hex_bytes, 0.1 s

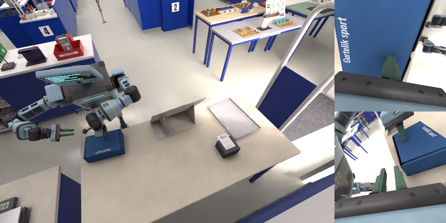R -732 908 603, 86 40 31, 23 23 -95, 20. L -509 963 589, 0 100 0, -22 0 98, 0. Base. Camera 1065, -4 76 65, 100 5 0

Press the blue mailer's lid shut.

8068007FD800800800D247FC7FE824800800800FFE800800800
